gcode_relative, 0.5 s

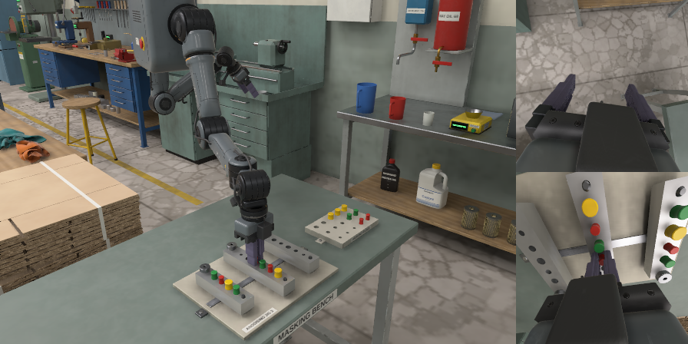R -10 -760 882, 0 -2 -100, -95 -32 1, 11. L 429 199 1083, 56 0 -83, 0 -100 0, 94. Base. Camera -405 -1616 1526, 40 83 -39, 90 -44 -2

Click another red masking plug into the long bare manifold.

T1 G91 G1 X-0.6 Y-8.1 Z15.5 A0.0 B0.0 C0.0 S22.0
